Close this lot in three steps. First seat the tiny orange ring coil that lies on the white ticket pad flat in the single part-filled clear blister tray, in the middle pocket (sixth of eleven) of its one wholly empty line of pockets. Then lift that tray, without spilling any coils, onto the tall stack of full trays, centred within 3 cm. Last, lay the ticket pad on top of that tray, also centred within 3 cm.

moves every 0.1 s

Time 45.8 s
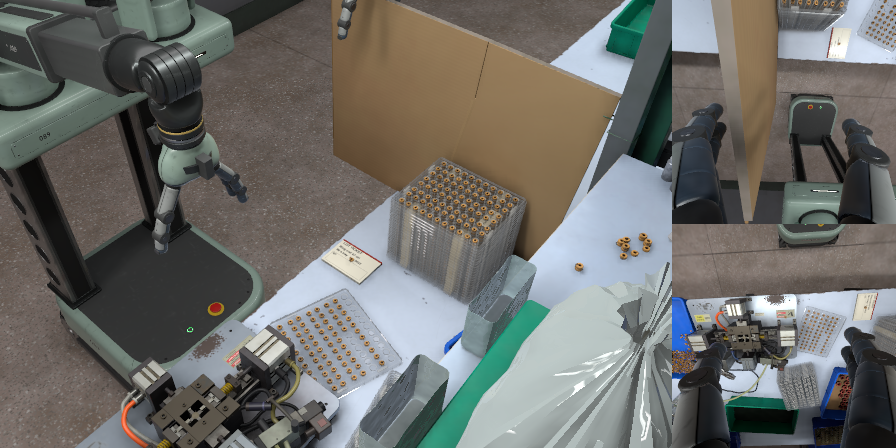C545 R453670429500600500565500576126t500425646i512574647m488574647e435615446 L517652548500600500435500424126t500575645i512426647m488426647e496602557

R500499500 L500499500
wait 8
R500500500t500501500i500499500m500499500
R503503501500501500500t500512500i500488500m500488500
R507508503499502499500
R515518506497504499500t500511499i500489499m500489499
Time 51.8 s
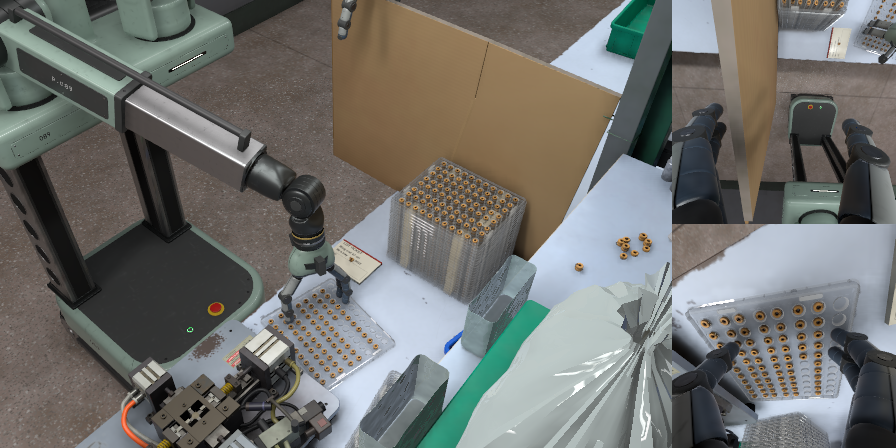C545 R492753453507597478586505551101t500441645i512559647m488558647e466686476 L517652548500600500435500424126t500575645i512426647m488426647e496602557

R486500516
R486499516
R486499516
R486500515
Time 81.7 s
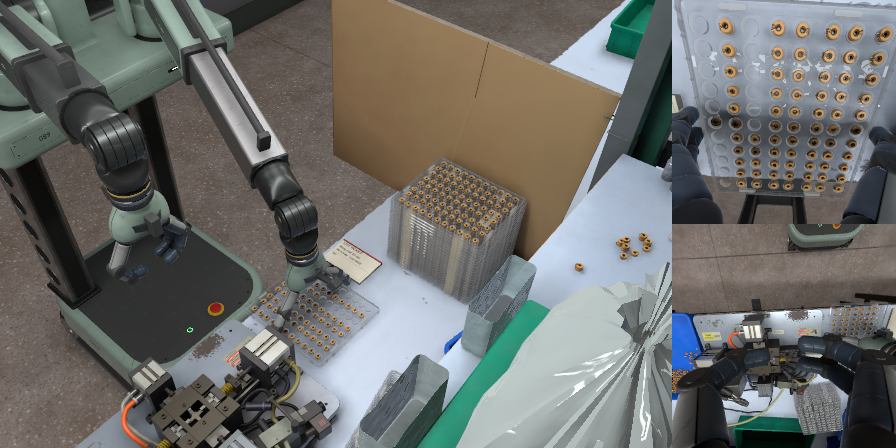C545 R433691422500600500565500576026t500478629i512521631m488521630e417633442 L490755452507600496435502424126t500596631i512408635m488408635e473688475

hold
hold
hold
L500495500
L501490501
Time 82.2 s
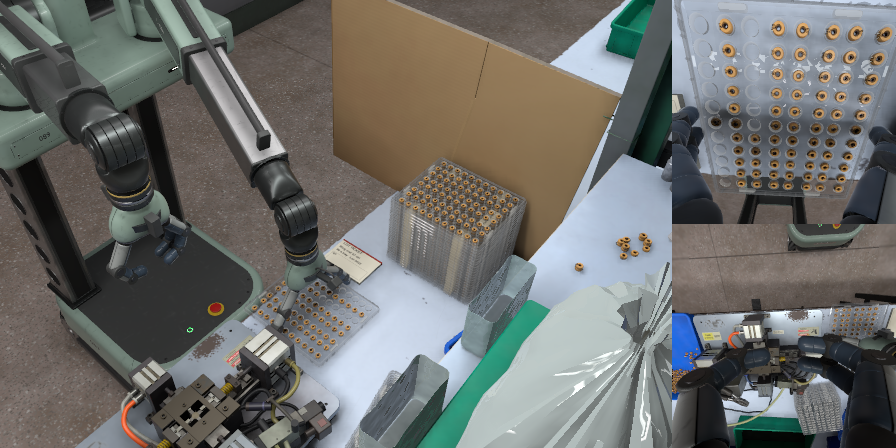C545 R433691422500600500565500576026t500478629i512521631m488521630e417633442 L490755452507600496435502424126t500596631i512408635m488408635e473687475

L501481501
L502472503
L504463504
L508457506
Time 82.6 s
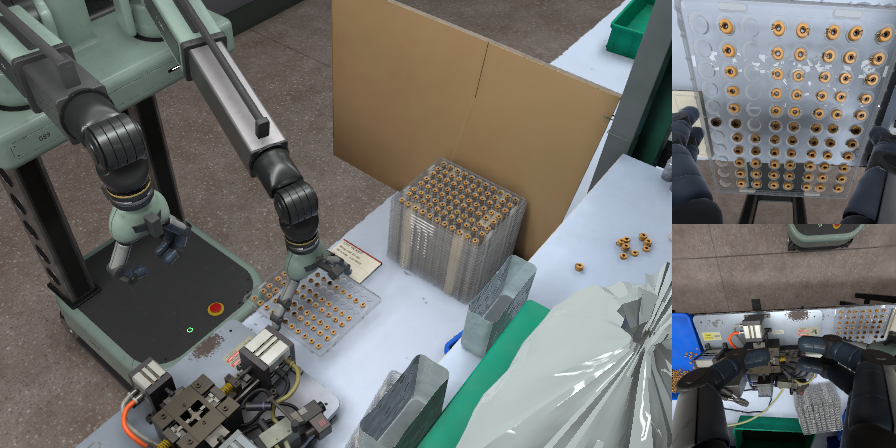C545 R433691422500600500565500576026t500478629i512521631m488521630e417633442 L490748452507600496435502424126t500596631i512408635m488408635e474680476

L512453508
L516450510
L518448511500499500500
L519447512
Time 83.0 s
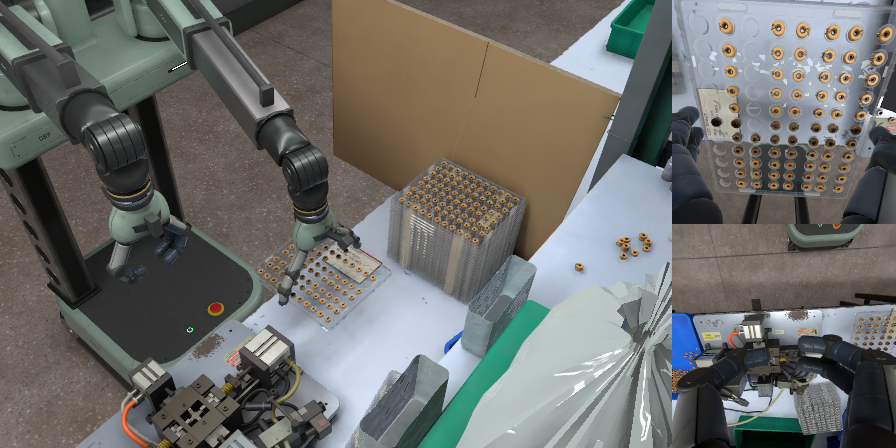C545 R433691422500600500565500576026t500478629i512521631m488521630e417633442 L496729455507600495435501424126t500596631i512408635m488408635e478665479

L522449514
L525453518501499501500
L531462523
L537471528
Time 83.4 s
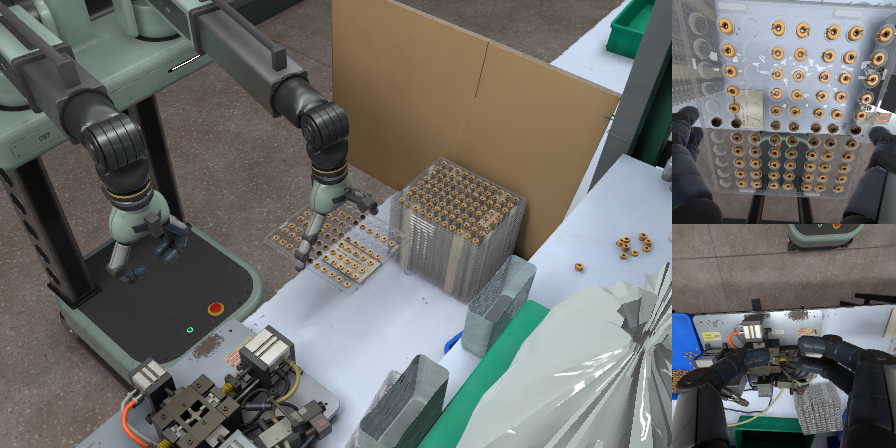C545 R433691422500600500565500576026t500478629i512521631m488521630e417633442 L504713461507600496436501423126t500596631i512408635m488408635e485651484

L541484531
L543493534
L543500535
L544502536500500499500
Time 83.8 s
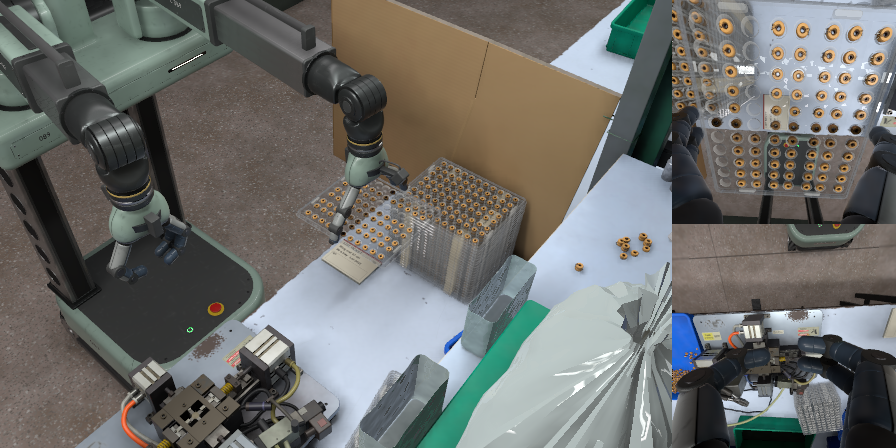C545 R433691422500600500565500576026t500478629i512521631m488521630e417633442 L519709473507600496436501423126t500596631i512408635m488408635e498648494

L544503535
L544503536
L543503535
L542502535
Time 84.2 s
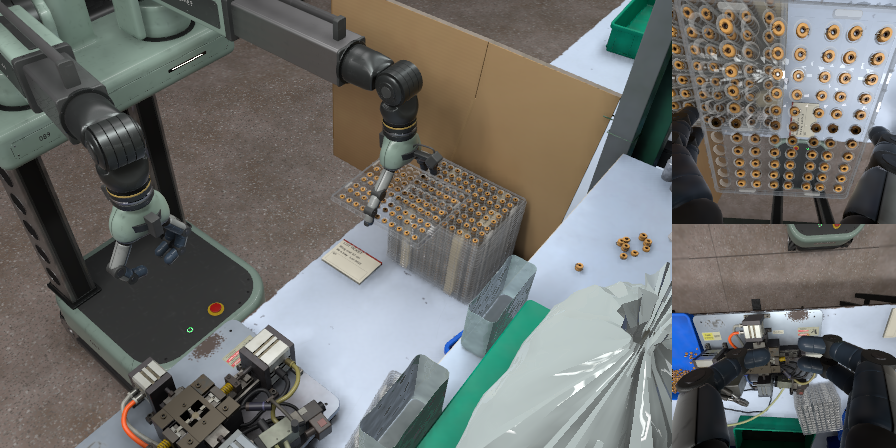C545 R433691422500600500565500576026t500478629i512521631m488521630e417633442 L534710485507600496436502423126t500596631i512408635m488408635e511650504

L538502531
L533503527
L524506519
L516510513
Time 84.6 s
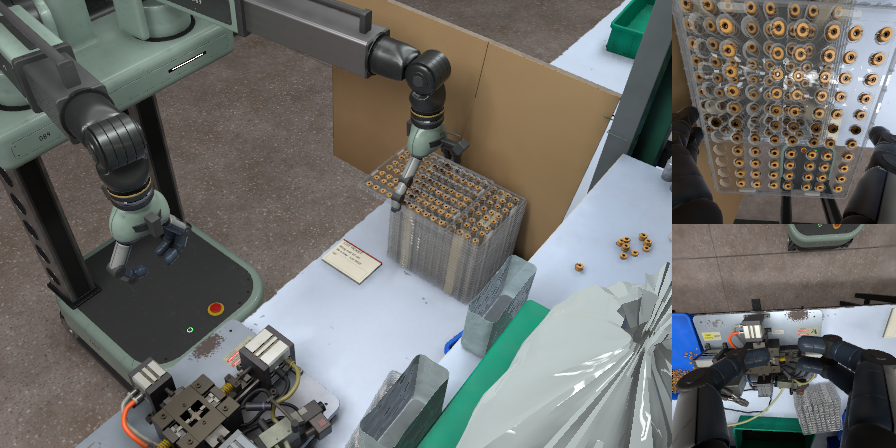C545 R433691422500600500565500576026t500478629i512521631m488521630e417633442 L547712495507600496436502423126t500596631i512408635m488408635e522651512

L508511507
L502510503
L500508501
L499506500
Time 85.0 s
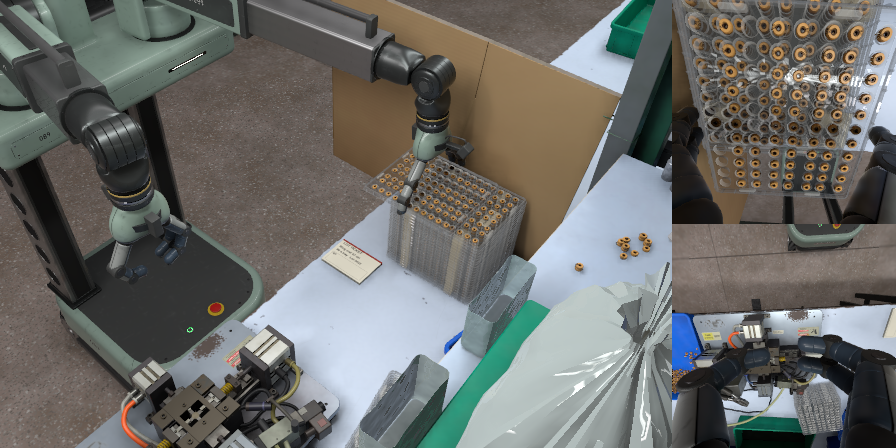C545 R433691422500600500565500576026t500478629i512521631m488521630e417633442 L549716497507600496436502423126t500596631i512408635m488408635e523654513

hold
L500501500t500494504i500505503m500504503
Lt500498501i500502501m500501501
Lt500501499i500499499m500499499
Lt500503497i500496498m500497498
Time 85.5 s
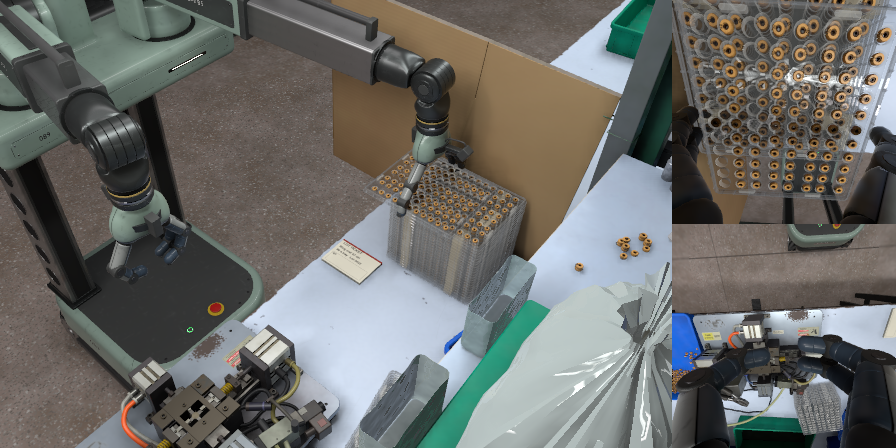C545 R433691422500600500565500576026t500478629i512521631m488521630e417633442 L549717497507600496436502423126t500597629i512408634m488407634e523655513

Lt500504497i500495498m500496498
Lt500503498i500496498
L499499500t500501499i500496497m500495497
Lt500499501i500497498
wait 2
L500493500t500501500
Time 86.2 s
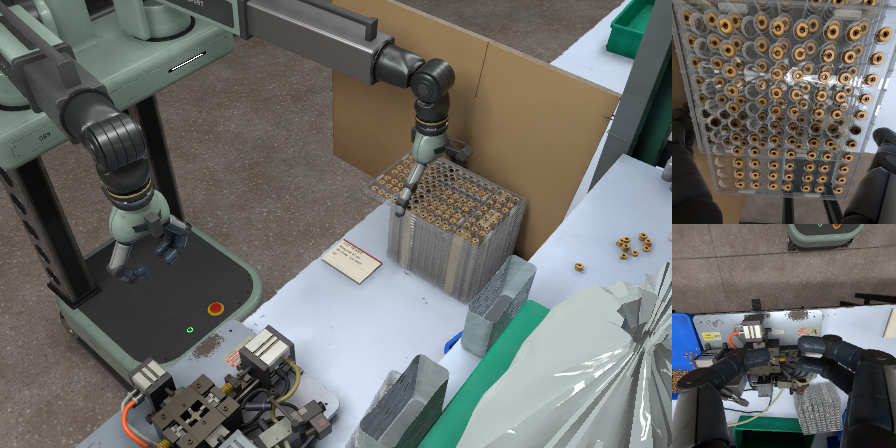C545 R433691422500600500565500576026t500478629i512521631m488521630e417633442 L549717497507600496436502423126t500599628i512401631m488401631e523655513

L499487499t500494505i500507504m500507504
L497479500t500487510i500513508m500513508
L492476502t500486510i500513508m500513508
L482475508t500488509i500511508m500512508
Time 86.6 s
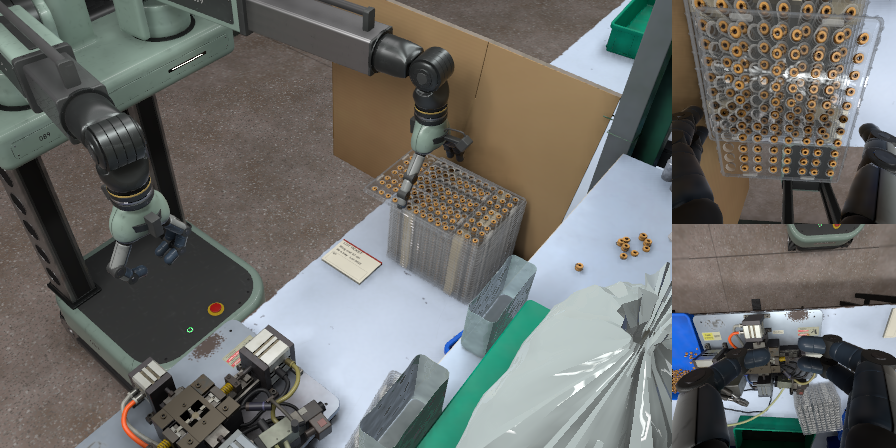C545 R433691422500600500565500576026t500478629i512521631m488521630e417633442 L547711497508600496436502423126t500588637i512412638m488412638e522651513

L472477514500501500500t500490507i500512508m500512508
L471484517500507499500t500491506i500512507m500511507
L476490516501514499500t500489505i500513506m500511506
L483496514501519498500t500499500i500502501m500501500
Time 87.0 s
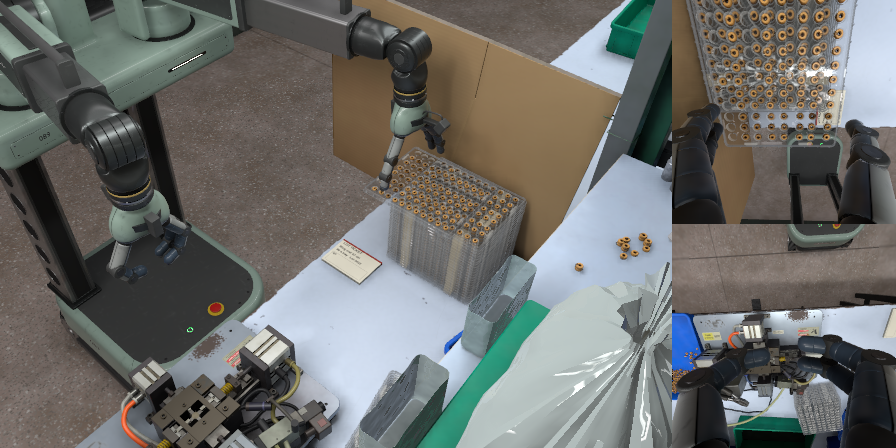C545 R433691422500600500565500576026t500478629i512521631m488521630e417633442 L538705502508600496428503430126t500576644i512425645m488424645e513645519

L485498514502521498500t500497501i500502501m500502500
L486500515501521498500t500502500i500503501m500504501
L485500515502521498500t500499502m500502502
L485501515502521498500t500496501m500504501
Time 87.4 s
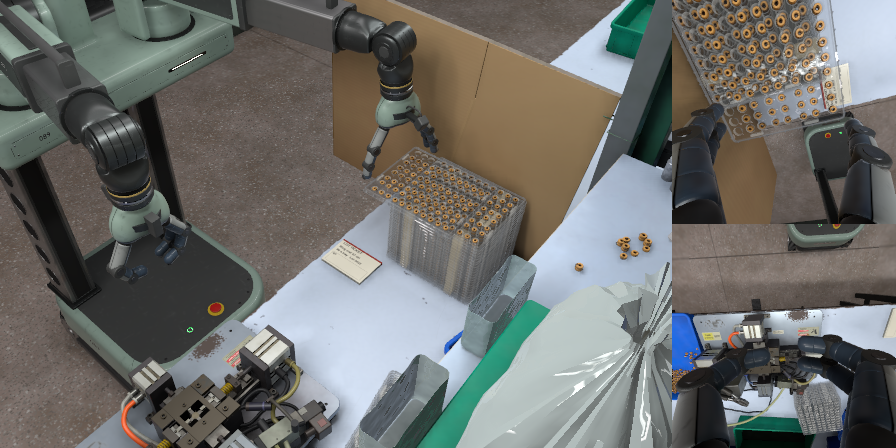C545 R433691422500600500565500576026t500478629i512521631m488521630e417633442 L533705507510599495415506448126t500577644i512427646m488426646e507645524

L485501514502522498500t500495502i500505502m500505502
L485501515501522498500t500496500i500501500m500502500
L485501515501522498500t500499500
L485501515502521498500m500499500
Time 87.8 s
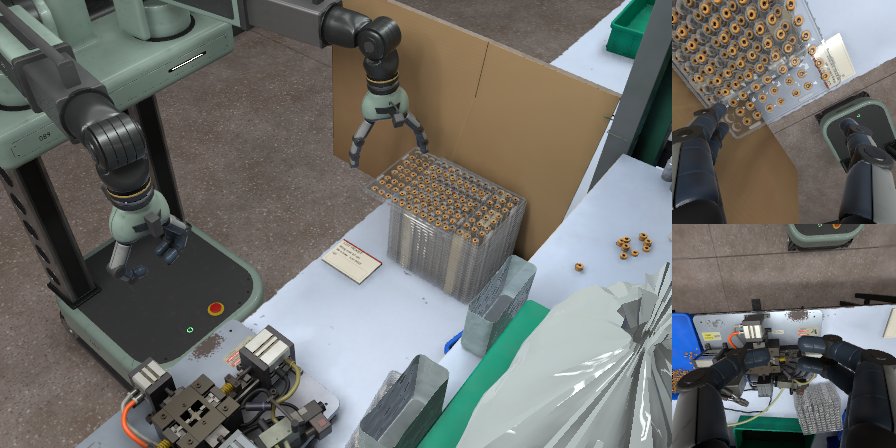C545 R433691422500600500565500576026t500478629i512521631m488521630e417633442 L527706512511599494403510476126t500572646i512429647m488429646e500646530

L485501515502521498500
L485501515502521498500i500499500
L485500515501522498500
L485500515501522498500
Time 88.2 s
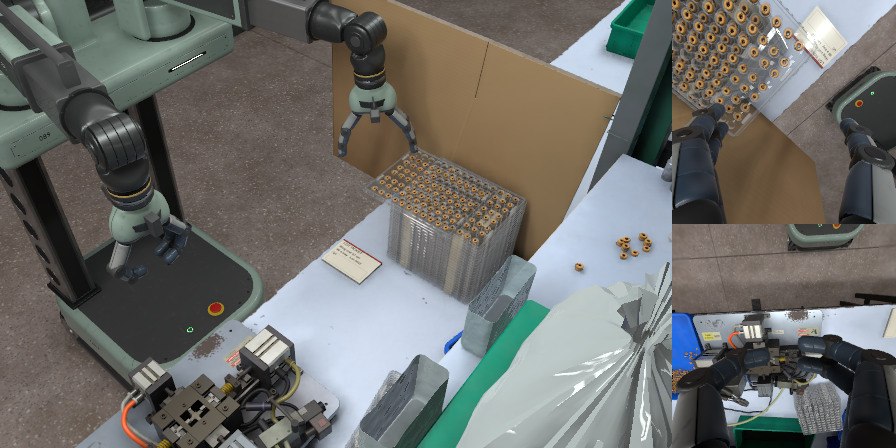C545 R433691422500600500565500576026t500478629i512521631m488521630e417633442 L522707518512599493401513503126t500573646i512428646m488428647e494647535

L486500515502521498500
L486501515502521498500
L485501515502521498500
L485501515501522498500
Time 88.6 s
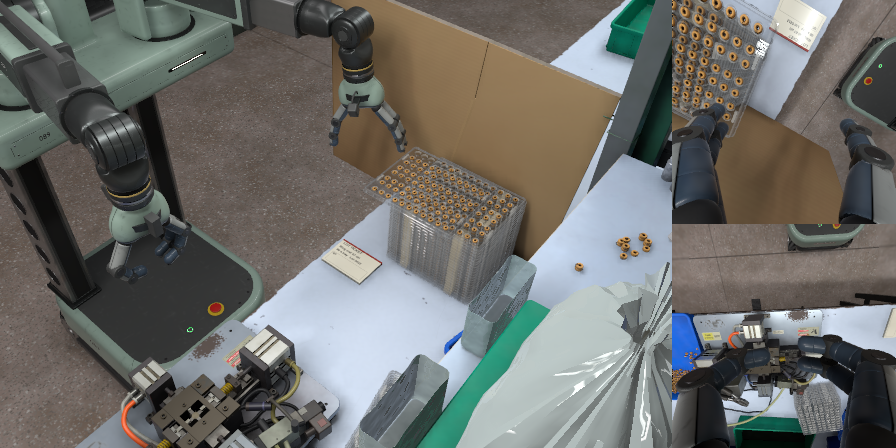C545 R433691422500600500565500576026t500478629i512521631m488521630e417633442 L518707522513599492404515525126t500573646i512428646m488428647e489647541

L485501515501522498500
L486501514502522498500
L487502513502521498500
L489503510502519498500
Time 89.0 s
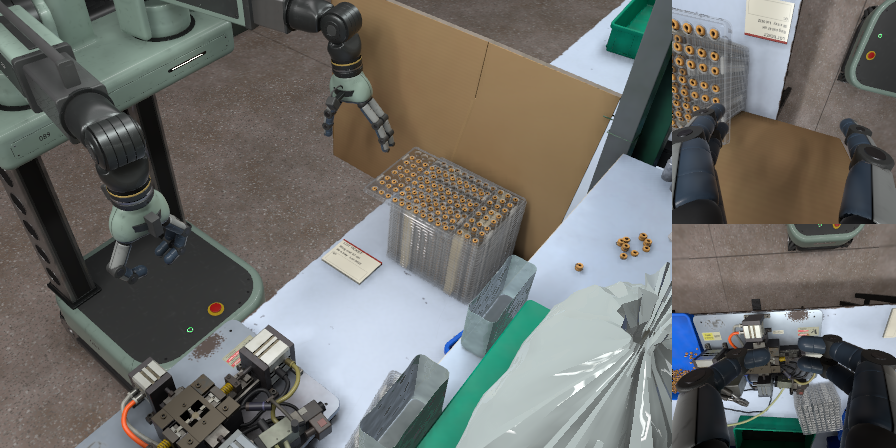C545 R433691422500600500565500576026t500478629i512521631m488521630e417633442 L512708528513599490417517553126t500573646i512428647m488428647e483648546

L492506508501517498500
L496514505501512499500
L499521502
L502524499
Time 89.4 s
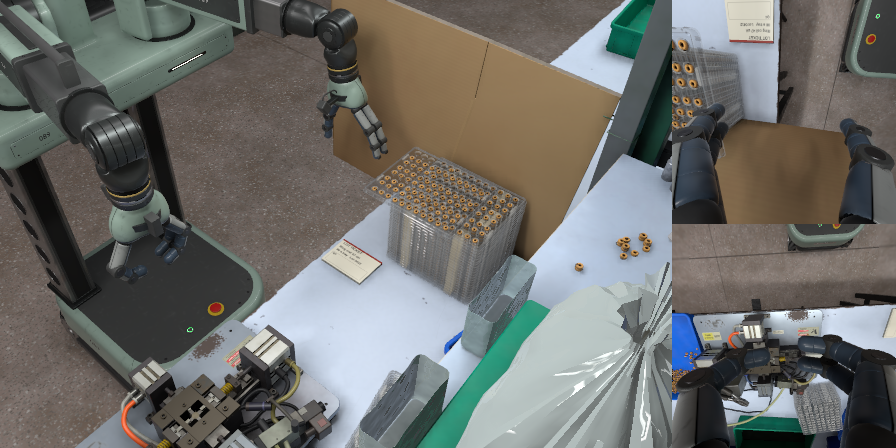C545 R433691422500600500565500576026t500478629i512521631m488521630e417633442 L511713529513599489425517564126t500573646i512428647m488428647e481651549

L505521496
L508513493
L509505492
L510501491
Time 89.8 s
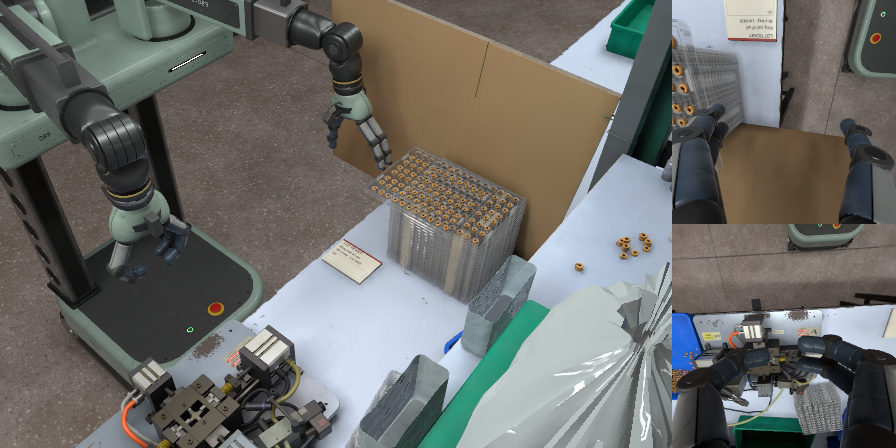C545 R433691422500600500565500576026t500478629i512521631m488521630e417633442 L513718527513599489425517564126t500573646i512428647m488428647e484656547

L510499492
L510499492
L510499492
L509499492
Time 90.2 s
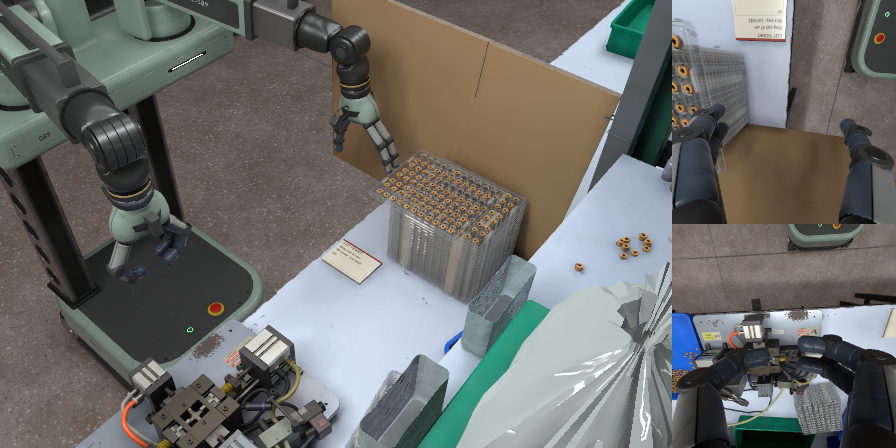C545 R433691422500600500565500576026t500478629i512521631m488521630e417633442 L517718524513599489425517564126t500573646i512428647m488428647e487656544

L509499492
L509499492
L510499492
L509499492
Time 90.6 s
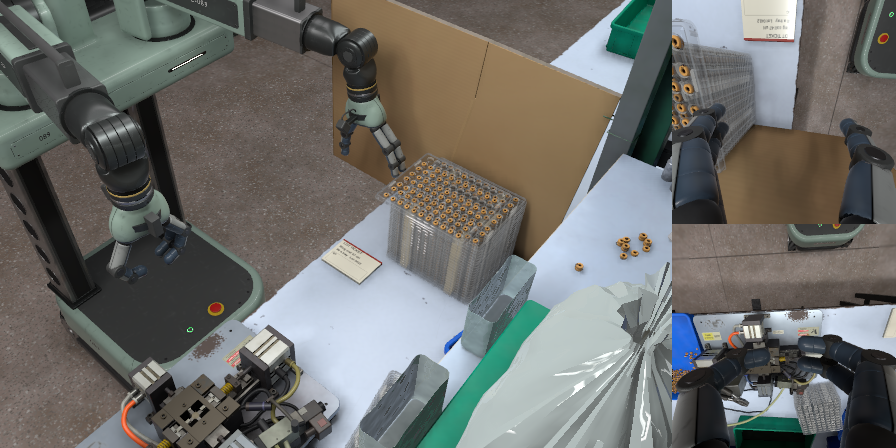C545 R433691422500600500565500576026t500478629i512521631m488521630e417633442 L520718521513599489425517564126t500573646i512429647m488428647e491656541

L508499493
hold
L503500498
hold
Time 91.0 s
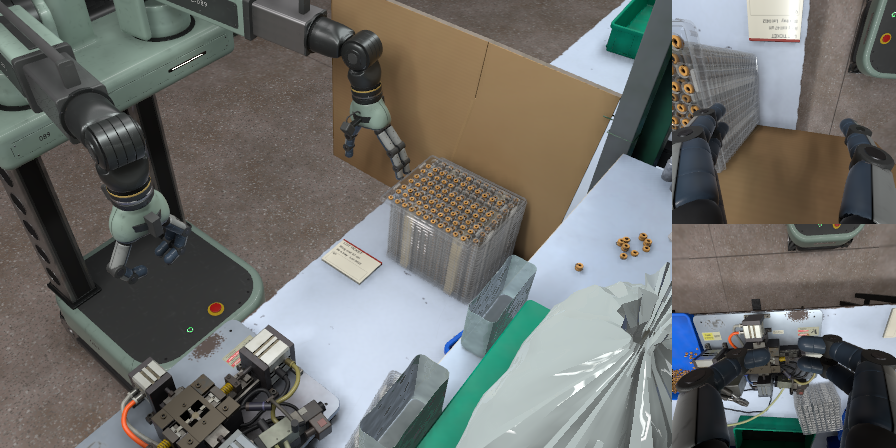C545 R433691422500600500565500576026t500478629i512521631m488521630e417633442 L522718519513599489425517564126t500573646i512429647m488428647e493656539

hold
hold
L495499504
L490499506
L482500501501500501500
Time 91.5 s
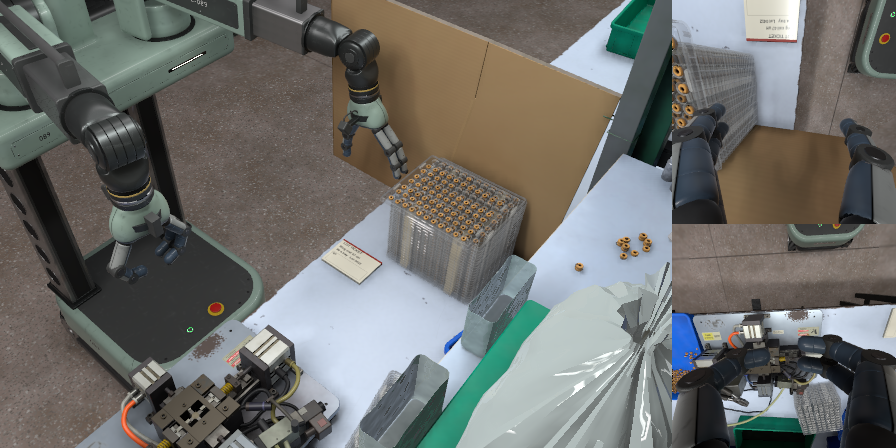C545 R433691422500600500565500576026t500478629i512521631m488521630e417633442 L521718520513599489425517564126t500573646i512429647m488428647e491656540

L474501491502500502500
L467502475504500504500
L463503461505500506500
L461504452505500507500
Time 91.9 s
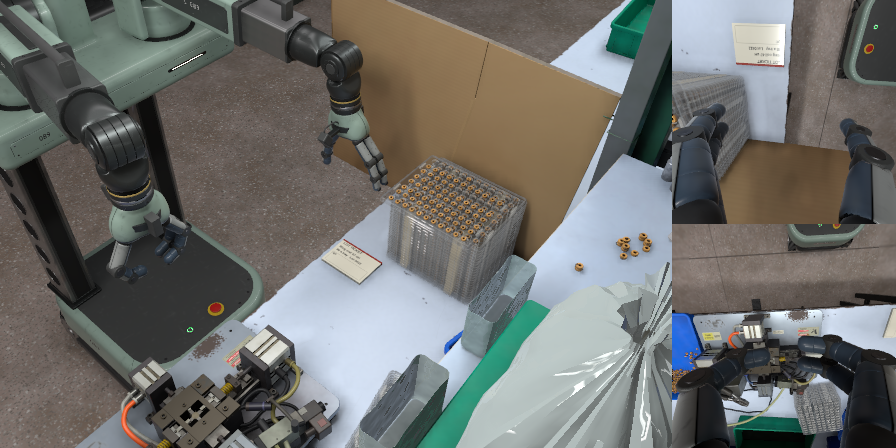C545 R433691422500600500565500576026t500478629i512521631m488521630e417633442 L508719511508599494424510564126t500573646i512429647m488428647e485657533

L462507448505500507500
L470516447505500506500
L481526448504500504500
L497536455
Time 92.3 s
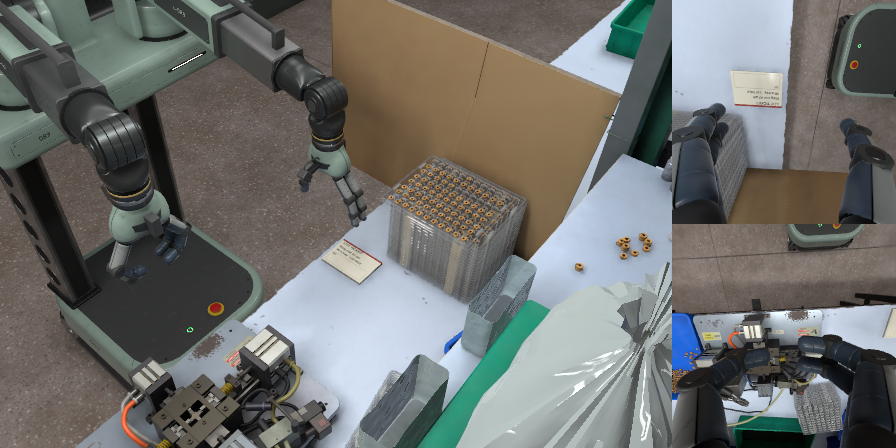C545 R433691422500600500565500576026t500478629i512521631m488521630e417633442 L499726493502600500424501565126t500573646i512429647m488428647e481661514

L509541464
L519541478499500501500
L523538490
L521531499
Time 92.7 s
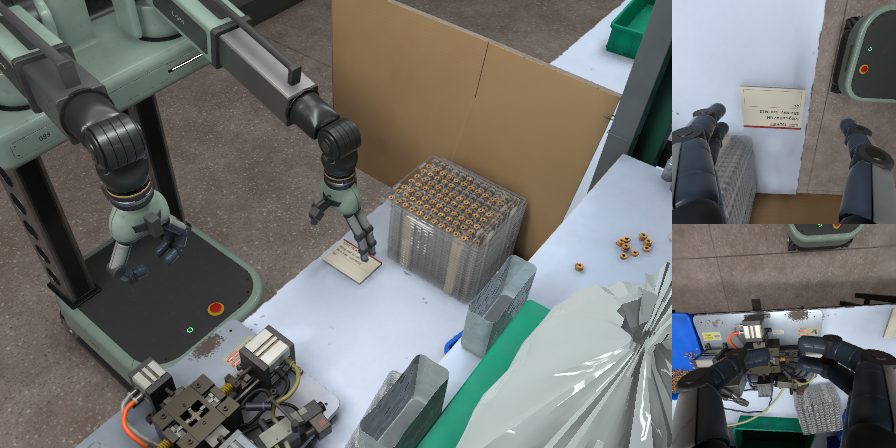C545 R433691422500600500565500576026t500478629i512521631m488521630e417633442 L505740485500600500424501565126t500573646i512429647m488428647e487673504

L516524502
L510517502
L505512501
L502507501
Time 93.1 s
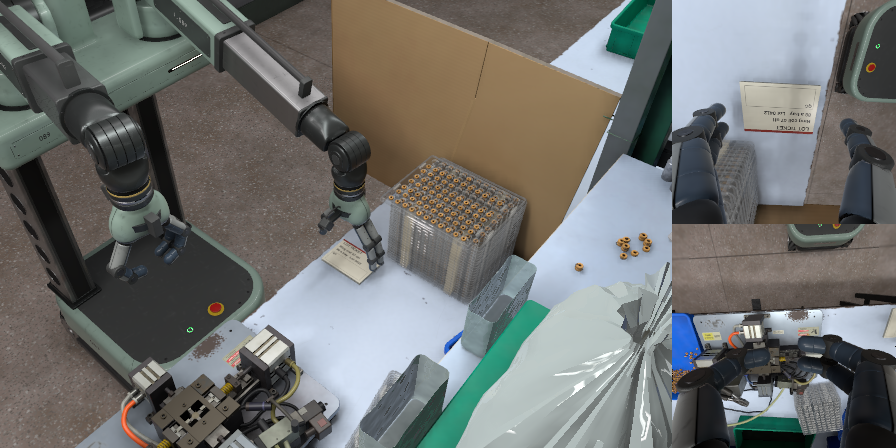C545 R433691422500600500565500576026t500478629i512521631m488521630e417633442 L508747486500600499424501565126t500573646i512429647m488428647e491679504

hold
L500500500
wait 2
L499504500
L499509500
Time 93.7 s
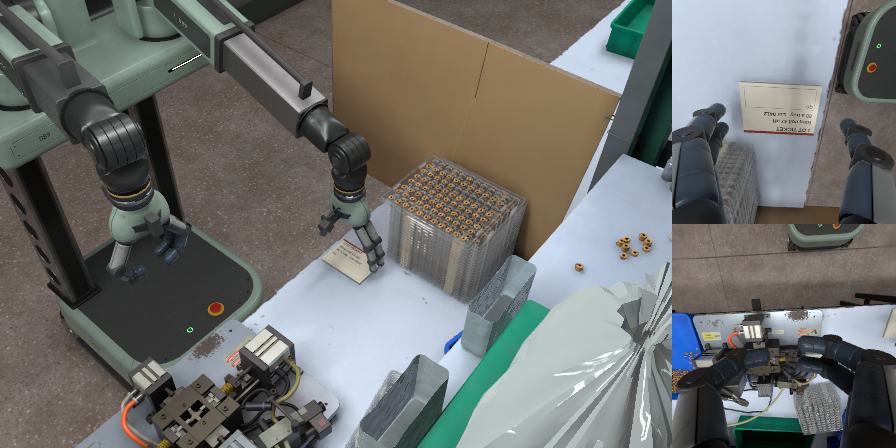C545 R433691422500600500565500576026t500478629i512521631m488521630e417633442 L508747486501600499424501565126t500573646i512429647m488428647e491680504

L499513500501500500500
L499515499
L499514500
L500511500
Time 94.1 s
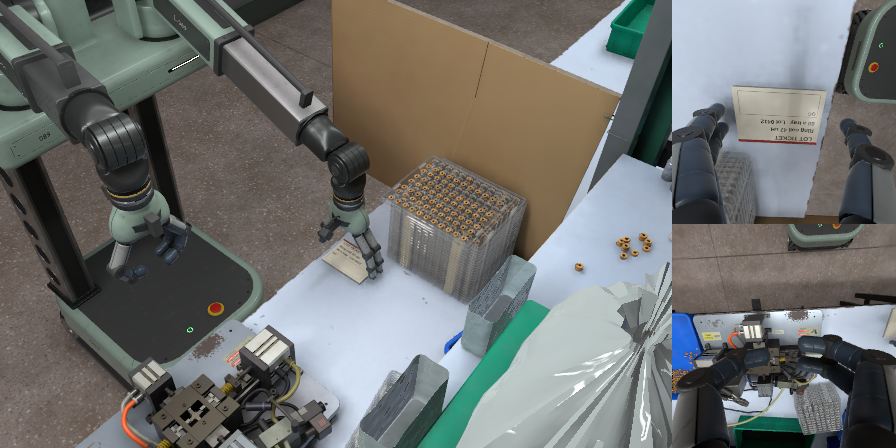C545 R433691422500600500565500576026t500478629i512521631m488521630e417633442 L508753486500600500424500565126t500573646i512429647m488428647e491685503

L500506500
L500503500
hold
hold
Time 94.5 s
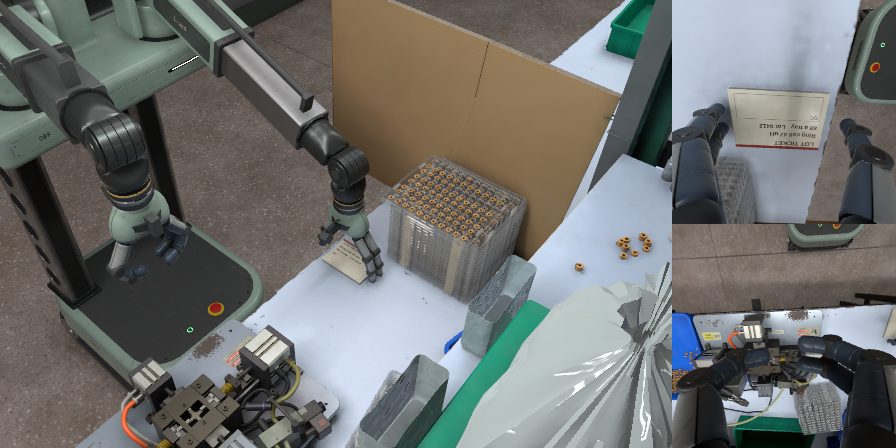C545 R433691422500600500565500576026t500478629i512521631m488521630e417633442 L508755486501600500424500565126t500573646i512429647m488428647e491686503

Lt500495500i500505500m500509500
hold
Lt500495500i500505500m500504500
Lt500497500i500504500m500503500
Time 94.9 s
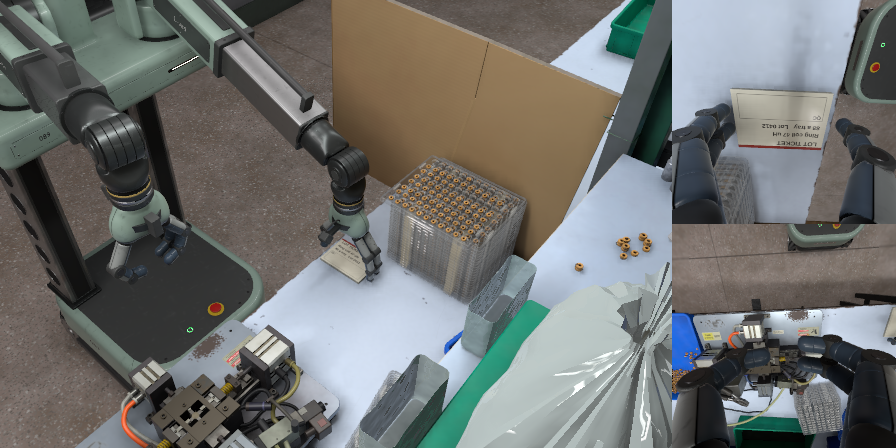C545 R433691422500600500565500576026t500478629i512521631m488521630e417633442 L508755486501600500424500565115t500567646i512434647m488436647e491687503

Lt500497500i500504500
Lm500502500
Lt500498500i500499500m500499500
Lt500498500i500502500m500502500
Li500501500m500501500
Lt500498500i500503500m500502500
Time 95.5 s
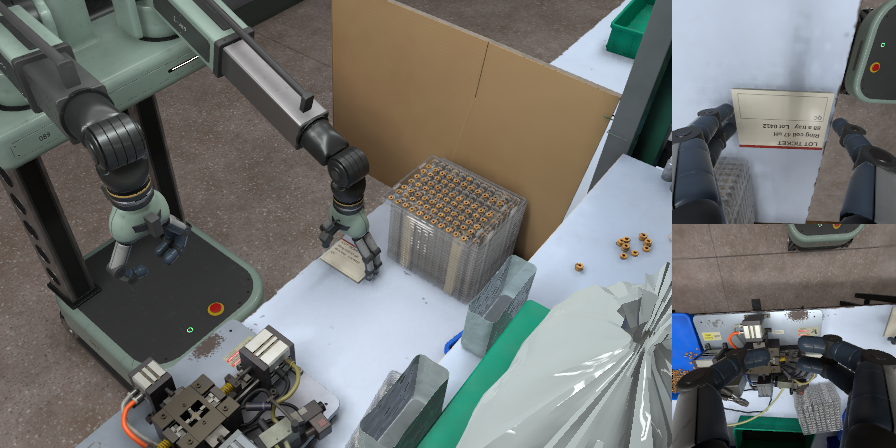C545 R433691422500600500565500576026t500478629i512521631m488521630e417633442 L508755486501600500424500565108t500563646i512438647m488438647e491686503

Lt500501500i500499500m500499500
Lt500497500i500502500m500502500
L500500501t500501500i500499500m500500499
L500503501
L500504501t500496500i500504500m500504500
Lm500505500
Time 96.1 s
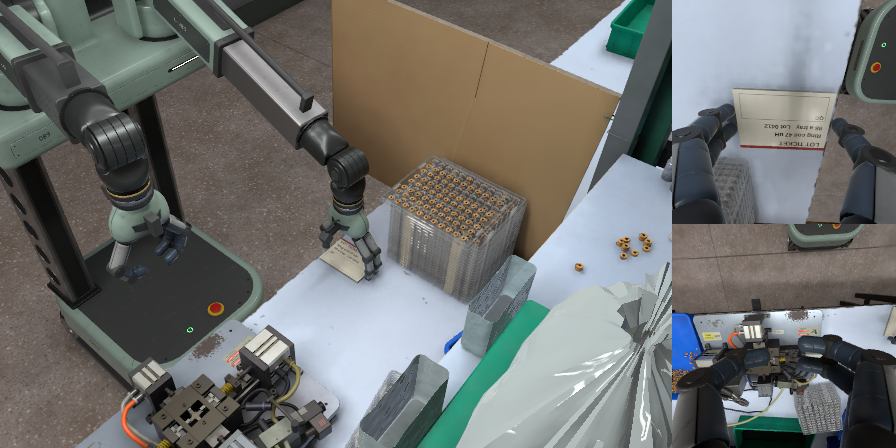C545 R432691422500600500565500576026t500478629i512521631m488521630e417633442 L508755486501600500424501565107t500563646i512438647m488439646e491687503

Lm500506500
Lt500496500i500506500
Lt500501500m500501501
Li500506501
Li500507501
L500502500t500499500i500502500m500502500
Lt500494501i500504501m500504501
Lt500492501i500505501m500506501
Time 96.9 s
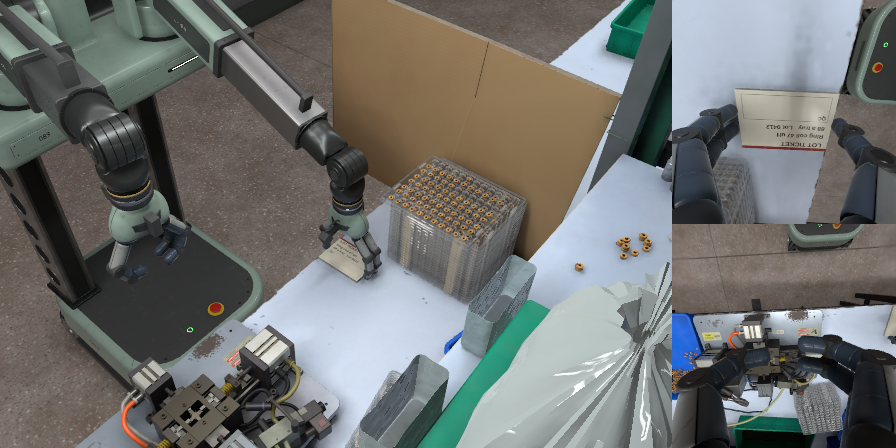C545 R432691422500600500565500576026t500478629i512521631m488521630e417633442 L508755486501600499424502565102t500561645i512442646m488441646e491687503

L500501500
L500498500i500506501
L500495500
L500492501
L500489501500500500500
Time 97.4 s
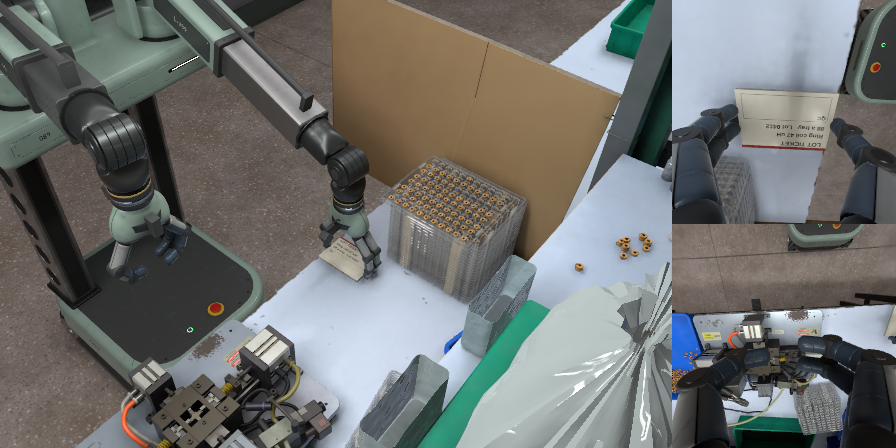C545 R433691422500600500565500576026t500478629i512521631m488521630e417633442 L508754486501600500424501565101t500561645i512443646m488443647e491686503

L500489501
L500491500
hold
hold
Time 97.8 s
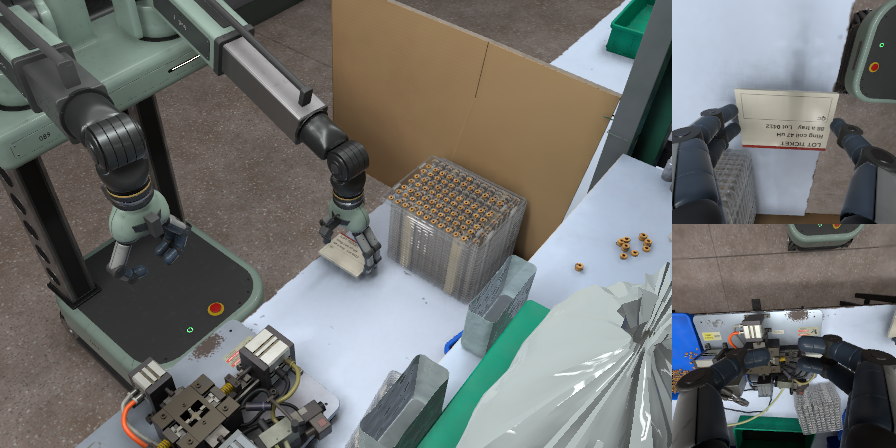C545 R433691422500600500565500576026t500478629i512521631m488521630e417633442 L508751486501600500424501565101t500561645i512443646m488443647e491683503

hold
L497495500
L494490499
L489481498
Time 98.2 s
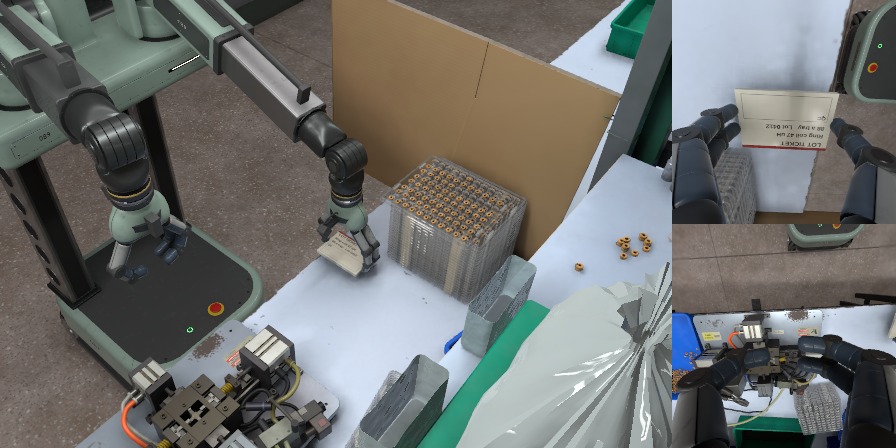C545 R433691422500600500565500576026t500478629i512521631m488521630e417633442 L507749485501600500424501565101t500561645i512443646m488443647e490682503

L485473497
L483466496
L484460496
L489453497
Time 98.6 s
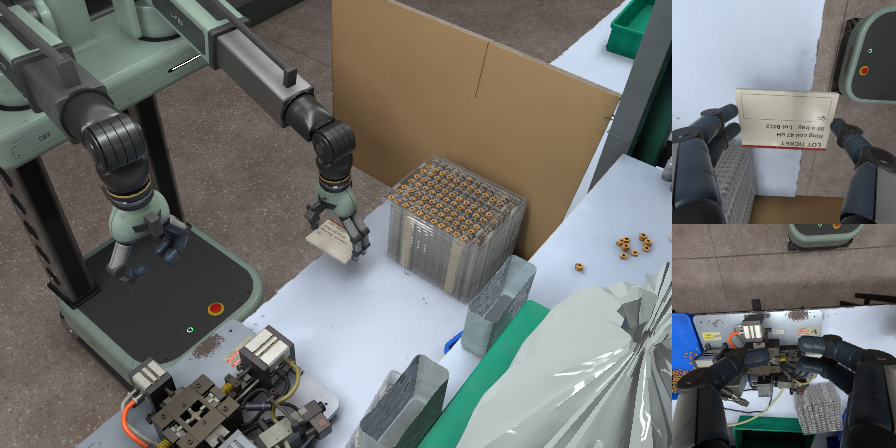C545 R433691422500600500565500576026t500478629i512521631m488521630e417633442 L501737484501600500424501565101t500561645i512443646m488443647e485673503

L493446498
L496441499
L497439500
L499438500
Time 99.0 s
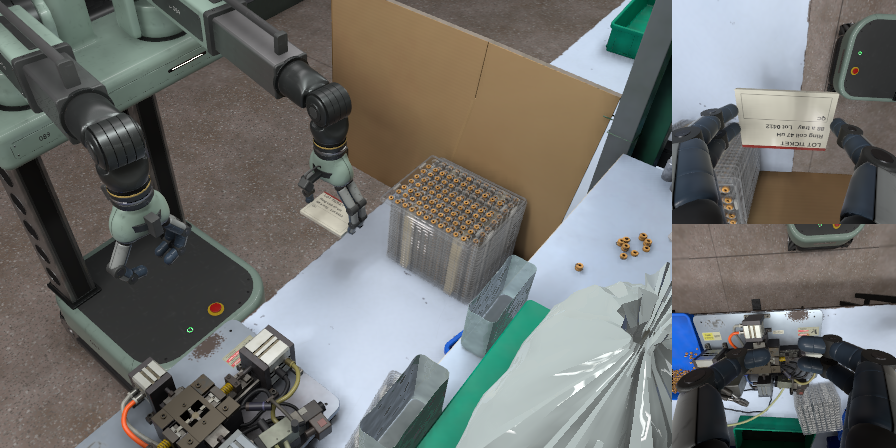C545 R433691422500600500565500576026t500478629i512521631m488521630e417633442 L500717484501600500424501565101t500561645i512443646m488443647e483657503

L502440501
L509449502500496500500
L515461503499492500500
L518475503498487500500
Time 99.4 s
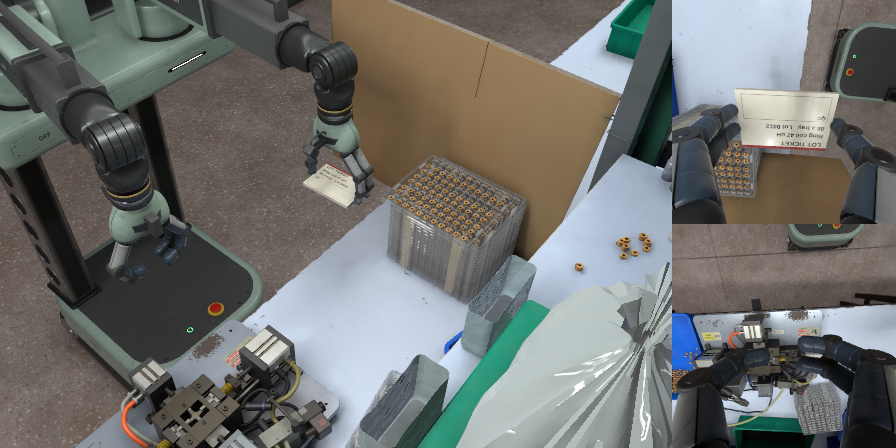C545 R433691422500600500565500576026t500478629i512521631m488521630e417633442 L502701484501600499421501562101t500561645i512443646m488443647e485641503

L518485504497484500500
L518492504497482500500
L518496504497481500500
L520498504497480500500
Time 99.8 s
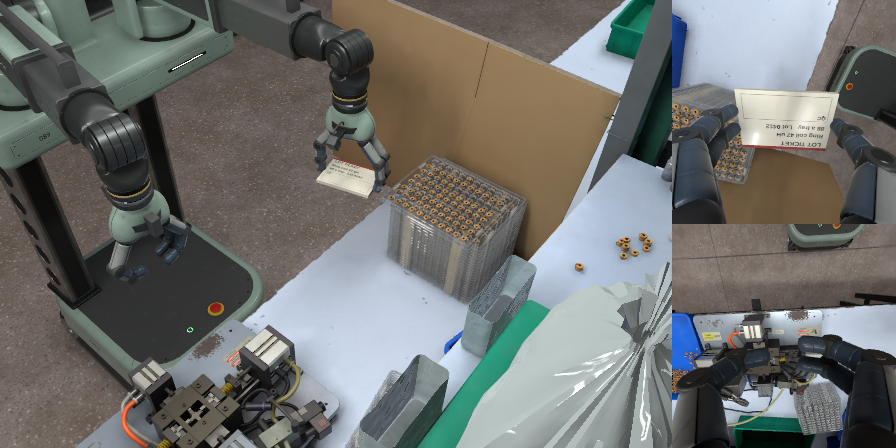C545 R433691422500600500565500576026t500478629i512521631m488521630e417633442 L509697485501600496410503544101t500561645i512443646m488443647e490638505

L522500504497480499500
L523501504497481499500
L524501505497481499500
L524501505497481500500
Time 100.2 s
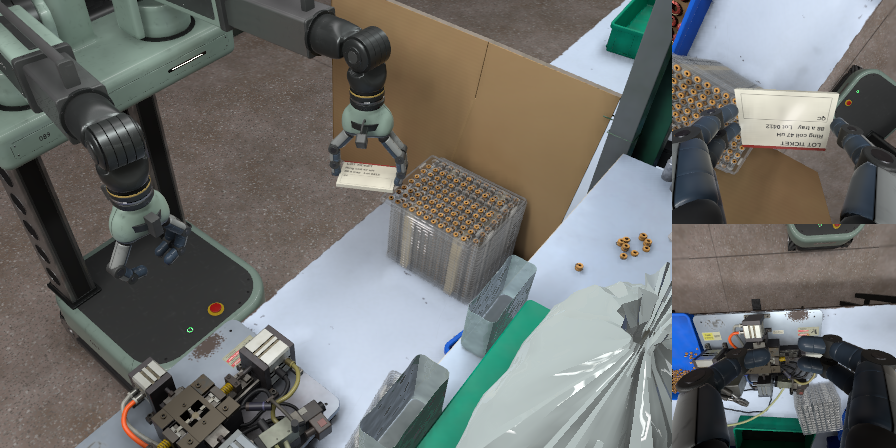C545 R433691422500600500565500576026t500478629i512521631m488521630e417633442 L518697487504600493402505518101t500561645i512443646m488443647e497639508

L524502505497481500500
L524502504497481499500
L524502504497481499500
L523501505497480499500
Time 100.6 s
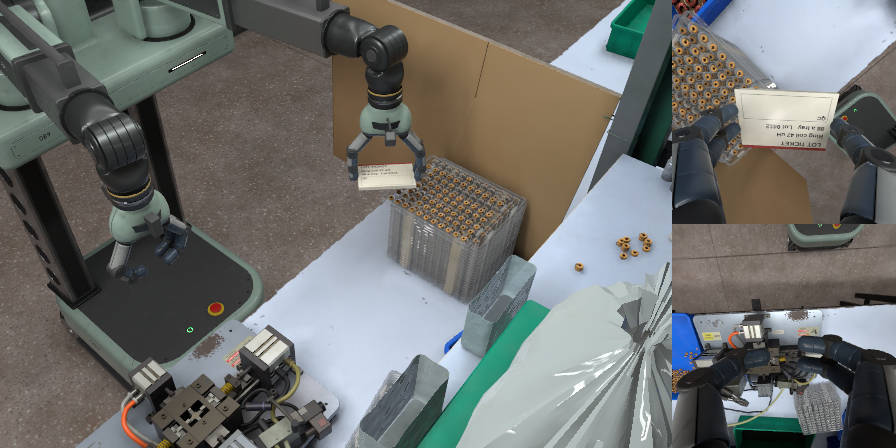C545 R433691422500600500565500576026t500478629i512521631m488521630e417633442 L525698488506599491400505497101t500561645i512443646m488443647e503639510

L524502505496480499500
L523502505496481499500
L524502505497481500500
L524502505497481500500
